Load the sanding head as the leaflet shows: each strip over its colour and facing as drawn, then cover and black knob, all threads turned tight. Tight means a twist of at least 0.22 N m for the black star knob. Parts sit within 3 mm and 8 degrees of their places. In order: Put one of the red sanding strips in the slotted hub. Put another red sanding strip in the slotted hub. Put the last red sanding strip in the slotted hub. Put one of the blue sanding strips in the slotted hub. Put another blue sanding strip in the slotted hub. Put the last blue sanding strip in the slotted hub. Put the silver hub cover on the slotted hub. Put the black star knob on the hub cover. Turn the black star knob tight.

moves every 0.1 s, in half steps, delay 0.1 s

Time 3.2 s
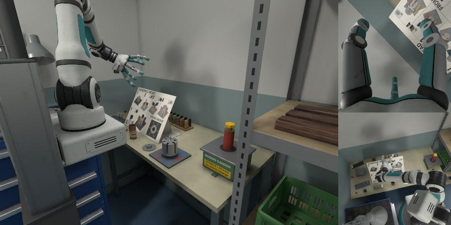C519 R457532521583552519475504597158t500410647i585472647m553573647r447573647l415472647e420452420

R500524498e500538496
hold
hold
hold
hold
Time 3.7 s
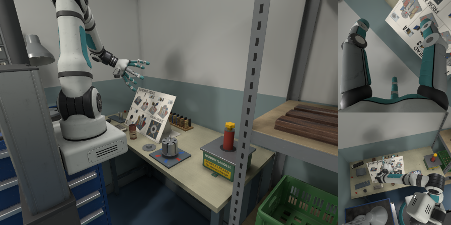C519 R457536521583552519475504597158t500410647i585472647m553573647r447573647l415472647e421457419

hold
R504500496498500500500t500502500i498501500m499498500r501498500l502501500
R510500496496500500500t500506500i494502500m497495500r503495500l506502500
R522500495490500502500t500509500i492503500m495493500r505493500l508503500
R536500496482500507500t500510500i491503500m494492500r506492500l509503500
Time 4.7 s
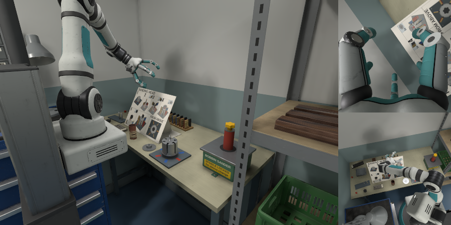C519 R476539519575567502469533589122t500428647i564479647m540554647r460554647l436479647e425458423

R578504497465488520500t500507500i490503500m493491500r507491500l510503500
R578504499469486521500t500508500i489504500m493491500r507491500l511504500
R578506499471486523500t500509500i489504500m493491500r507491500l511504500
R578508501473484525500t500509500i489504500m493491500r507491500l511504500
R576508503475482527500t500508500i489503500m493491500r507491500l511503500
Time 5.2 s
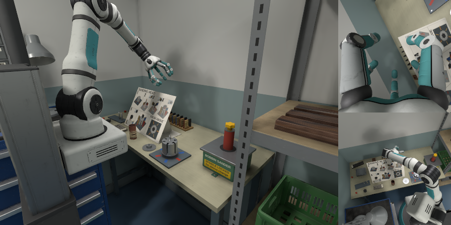C519 R497541519559580488450548572091t500441647i549484647m530541647r470541647l451484647e434461432

R574508505477480527500t500508500i489503500m493491500r507491500l511503500
R570508505481480527500t500509500i489504500m493490500r507491500l511504500
R568512507483478527500t500510500i489504500m493490500r507490500l511504500
R564514509485476529500t500511500i489504500m493490500r507490500l511504500
R561518513489474528500t500511499m496495499r504495499l506502499
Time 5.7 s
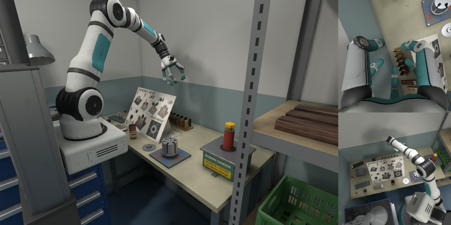C519 R515545521540590482425543551058t500456647i533490647m519527647r480527647l467490647e446469442

R555522516493474528500t500511499i494502499m496495499r504495499l506502499
R547528516495474526500t500511500i495501500r503496500l505501500
R539532518499472526500t500511500i497501500r502497500l504501500
R529538523501472526500t500507497i487504495m493489495r507490495l512504495
R521544525505470524500t500501500i499500500m500499501r500499500l501500500
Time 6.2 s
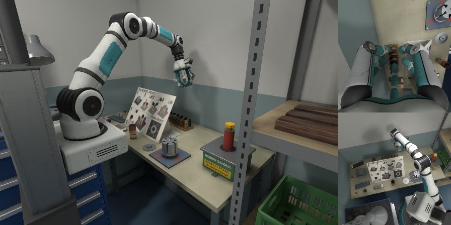C519 R527553527519597486407523529035t500472646i523492646m514520645r486520646l476492646e459480450

R507552528507470522500t500501501m501501501
R497556528509472520500t500508498i492503496m495494496r505493496l508503496
R487558527509476518500t500500501i503499501m501502501r499502501l498500501
R481560525509478514500t500501500i500500499m500501500r500501500l500501500
R477564521508482510500t500497502i507498503m504505503r496506503l494498503
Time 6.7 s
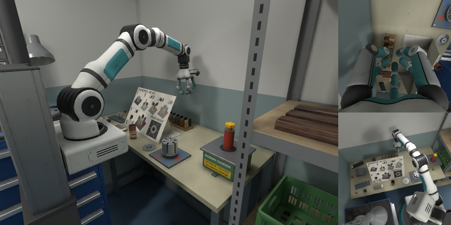C519 R525569535504600495400505506031t500474646i521493645m513518645r487518645l478493645e465489455

R479572515508486508500i504499501
R484576509506490506500m502502501
R490580504504494504500
R494576502
R496570500
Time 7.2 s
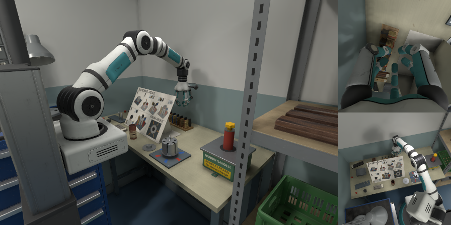C519 R521590539500600499400500497037t500473647i525492646m515521647r485521647l475492647e467494459

R498558498
R500546496
R500526496
R500512496
R500502498
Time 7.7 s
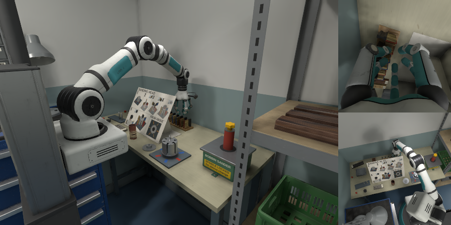C519 R521601539500600500400500498037t500473647i525492646m516521647r485522647l475492647e468498461

hold
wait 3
R500496496
R500494494
hold
hold
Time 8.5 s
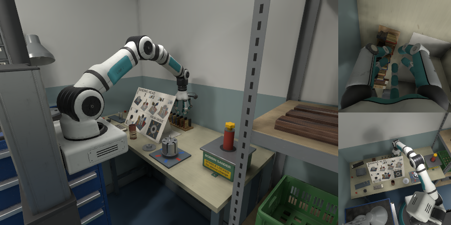C519 R521600538500600500400500498037t500473647i525492646m516521647r485522647l475492647e468498461

hold
R506504494
R514510489
R519518487
R519524487
R517532487
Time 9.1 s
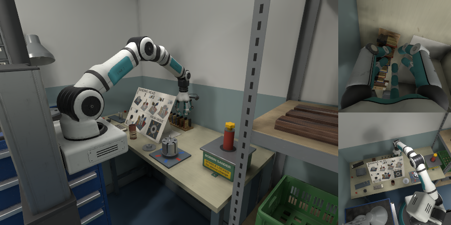C519 R524604537500600500400500498037t500473647i525492646m516521647r485522647l475492647e470500461

R515538487
R510540492
R504540496t500503500i499500500m499499500r501498500l502500500
R500526498t500506500i496501500m497496500r503496500l505502500
R500512496t500506500r503495500
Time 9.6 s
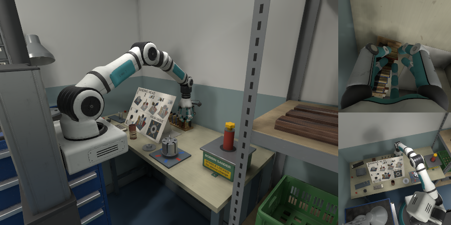C519 R527614535500600500400500498035t500475647i525492646m515521647r485521647l476492647e472506462

R500502496t500506500i496501500m497496500r503495500l505502500
Rt500501500i496502500m497496500r503495500l501500500
Rt500500499i496502500m497496500r503495500
Ri495502500r504495499
Ri495501500m500500499r504495499
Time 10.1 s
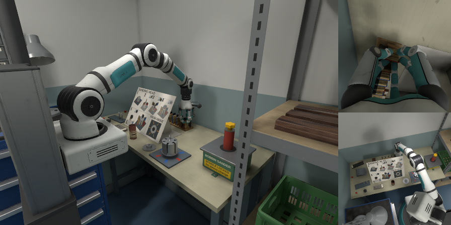C519 R527615535500600500400500498022t500479647i519494647m511516647r490514647l478494647e473506462

Ri495501500r504496500
Ri495501500r501500500
Ri495502500
Ri495502500r499501499
Ri498501499m499499500r502498499l503500499
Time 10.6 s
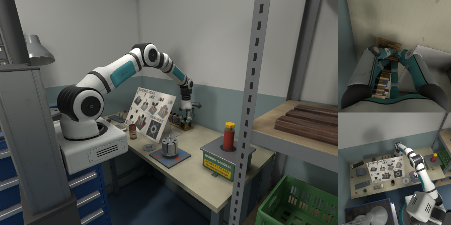C519 R527615535500600500400500498021t500479647i513496647m512516646r492512647l479494647e473506462

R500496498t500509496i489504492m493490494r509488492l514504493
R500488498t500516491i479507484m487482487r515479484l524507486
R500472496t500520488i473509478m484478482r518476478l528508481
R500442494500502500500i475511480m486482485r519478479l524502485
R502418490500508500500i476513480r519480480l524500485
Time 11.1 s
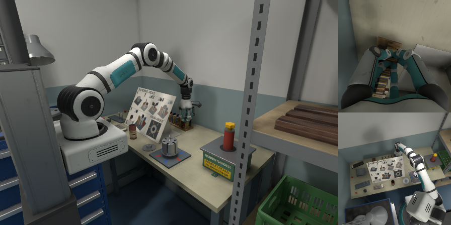C519 R527612535500600500400500498011t500484644i508493645m509510643r492508645l484499644e472502461

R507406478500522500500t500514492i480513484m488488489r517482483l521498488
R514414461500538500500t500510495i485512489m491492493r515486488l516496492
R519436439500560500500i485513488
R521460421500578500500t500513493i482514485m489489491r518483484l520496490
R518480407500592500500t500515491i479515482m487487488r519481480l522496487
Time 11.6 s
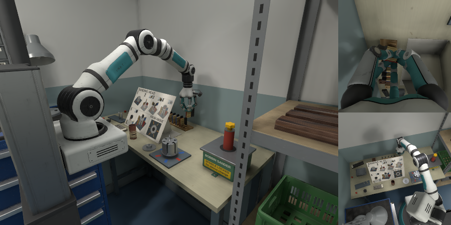C519 R530592525500600500406500533012t500483645i509494645m509510644r492508646l484499645e470488451

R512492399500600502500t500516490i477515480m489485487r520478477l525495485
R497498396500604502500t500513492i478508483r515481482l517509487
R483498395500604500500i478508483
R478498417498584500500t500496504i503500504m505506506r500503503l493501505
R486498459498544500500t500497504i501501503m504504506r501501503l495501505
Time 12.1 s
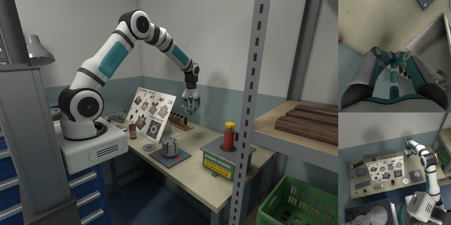C519 R530590499500600501469499595003t500488643i505497644m505507641r495504644l491495642e466475437

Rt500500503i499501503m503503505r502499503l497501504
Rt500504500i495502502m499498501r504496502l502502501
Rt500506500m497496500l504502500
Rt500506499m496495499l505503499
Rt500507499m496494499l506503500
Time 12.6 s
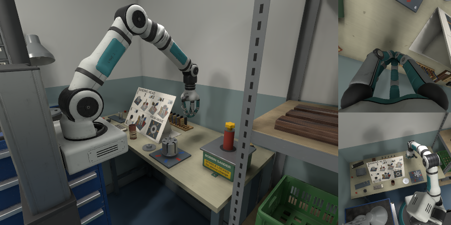C519 R529590497500600500480500598007t500487648i507498650m508511648r496506650l488495647e465474437

Rt500501498i501500498m499498498r500500498l501501499
Rt500497498i508497497m501501498r494508498l498500498
R504498496i507497497
R512498491500496498500r496505497l498500499
R527498487498490496500
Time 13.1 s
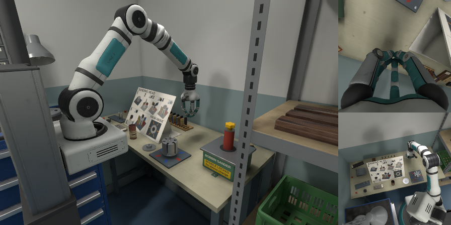C519 R529590497500600500479500598013t500485646i512496647m509512647r492512648l487496646e466475437

R547498480494482494500r500500499
R567498475492476492500
R585498468490470490500
R595498464488464491500
R598500462487462489500
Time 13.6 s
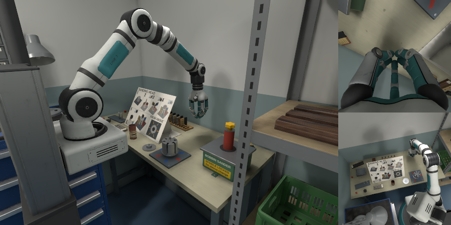C519 R546590491507600493459509591014t500485646i514495647m509512647r491512647l486496646e473480437

R598500462487464489500
R598498462487464487500
R600498462487462487500
R601498464489462486500
R598502462489462488500
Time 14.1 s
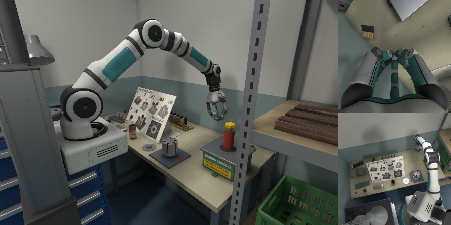C519 R573590480520597487433524570014t500485646i514495647m509512647r491512647l486496646e484489436

R597510464487464489500
R593526464487466487500
R585552468489468488500
R575572471492472490500
R563582475494476490500
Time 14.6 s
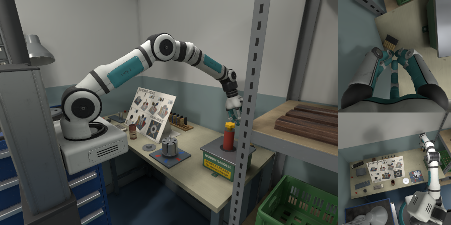C519 R598598471533593485417536543014t500485646i514495647m509512647r491512647l486496646e495504435

R547580482496480492500
R531568487498488494500
R520552493498492494500
R508532498
R502514498500498498500
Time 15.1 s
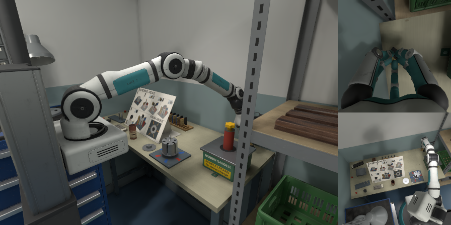C519 R609616468540591486414542530014t500485646i514495647m509512647r491512647l486496646e501517435

R500502498
hold
hold
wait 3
R496498500
hold
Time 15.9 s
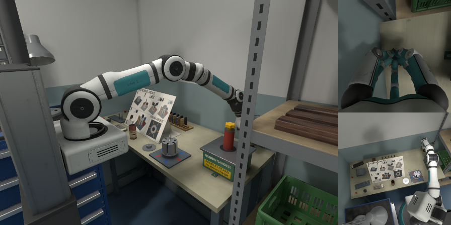C519 R609618468540591486414542530014t500485646i514495647m509512647r491512647l486496646e501517435

R498498500
hold
hold
R498500498
R498504500
R500508500
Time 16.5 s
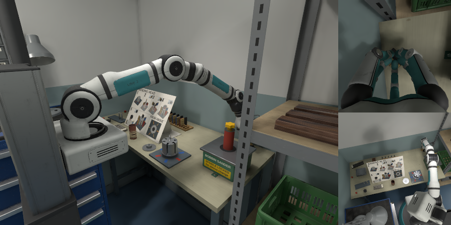C519 R609618468540591486414542530014t500485646i514495647m509512647r491512647l486496646e501518435

R500510500
R498510500
R498508500
R500508500
R500508498
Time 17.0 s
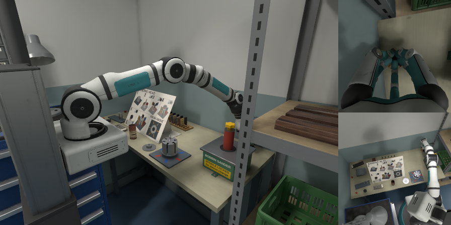C519 R609621468540591486414542530014t500485646i514495647m509512647r491512647l486496646e501520436

R498510498
R498510498
R498510498
R500508498
R500506498
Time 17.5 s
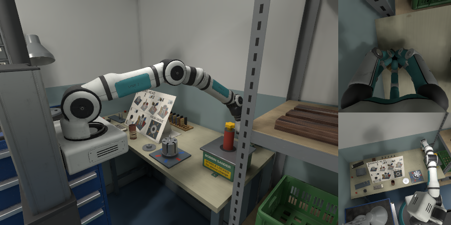C519 R609624468540591486414542530014t500485646i514495647m509512647r491512647l486496646e502522436

R498506498
R498506498
R498506500
R498504500
hold
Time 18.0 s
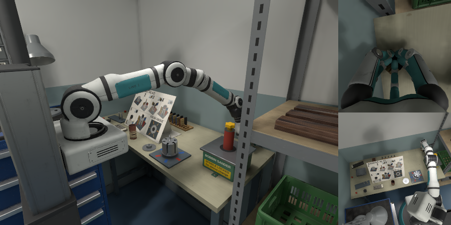C519 R609626468540591486414542530013t500485646i514495647m509511646r492511646l486496646e502524436

R498502498m500502501
Rr499502501
R498498498
Rm500503501
Rr498502501
Rm501503501r498502501
hold
Rr499502501
Rm501503502
R496500500
R490502502r498503501
R478504507r498503502
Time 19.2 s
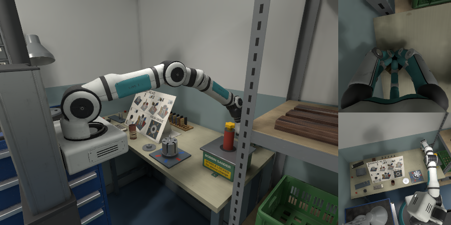C519 R608626469540591486414542530013t500485646i514495647m508511646r491511646l486496646e502523436

R464508510m502504502
R457510514
R455514514m503506503
R455516514r498506503
R451518514m504509505r498508504
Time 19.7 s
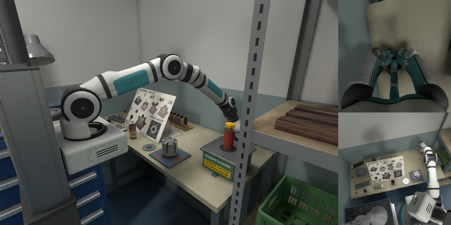C519 R599627472541590487415543530008t500485646i514495647m507507644r492508645l486495647e498515439

R451520514m504511505
R448522512m505513506r497511505
R449524514m505515507r496513505
R448526512m506517508r496515506
R446528512m506518509r496517507
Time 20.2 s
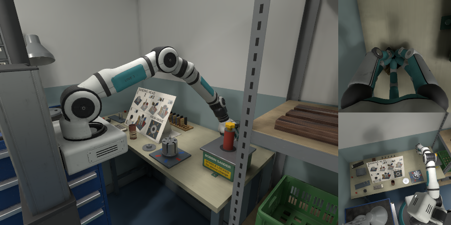C519 R588627477541590487415543530006t500485646i514494647m507505642r492505643l487493646e494509442

R444528512m507520509r496518507l499504500
R448530510m508522510r496520508
R454532508m508524510r495521508
R466530503m509526511r495523509l498505501
R476530499m509528511r495525509
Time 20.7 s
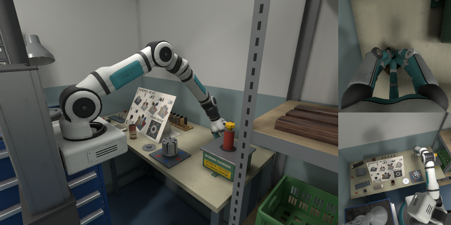C519 R578627481542590487415543530006t500485646i515494647m506505642r492505643l486493646e490504444

R482528497m510529511r495526509l498506500
R486526497m511530511r495527509l498506500
R490526496m512531511r495528509
Rm512531511r496528509
Rm513531511r495528508l501500500
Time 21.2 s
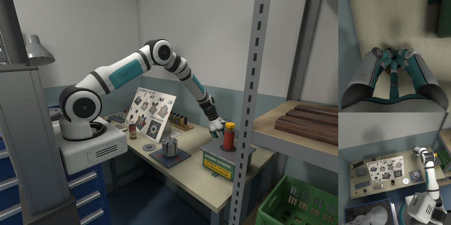C519 R577627481541590488415543530010t500485646i514495647m506509644r492509645l485497647e489503444

Rm513532511r495528508l501498500
Rm514532511
R494530492t500498501i502500500m516534511r494529508l499499500
R494524492498500506500t500495500i505499499m519537509r491533507l495498499
R492514494498498508500t500492500i508498500m523541508r488536506l492497500
